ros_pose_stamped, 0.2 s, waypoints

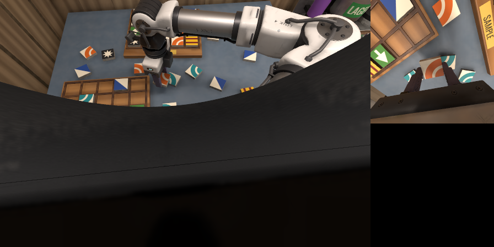R 636 35 72, 2 -1 -100, 93 -37 2, 49. Base. Head -6 66. Camera 229 -6 579, 40 -4 -91, -10 -99 0
pose: {position: {x: 0.6364, y: 0.0348, z: 0.0723}, orientation: {x: 0.827, y: 0.562, z: 0.003, w: 0.009}}
gripper: {position: 0.0491}
base: {forward: 0.0000, left: 0.0000, turn_left: 0.000}
head: {pan: -0.104, tilt: 1.153}

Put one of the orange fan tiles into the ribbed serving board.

pose: {position: {x: 0.6026, y: 0.0854, z: 0.0723}, orientation: {x: 0.799, y: 0.601, z: 0.003, w: 0.003}}
gripper: {position: 0.0395}
base: {forward: 0.0002, left: 0.0001, turn_left: 0.000}
head: {pan: -0.102, tilt: 1.152}
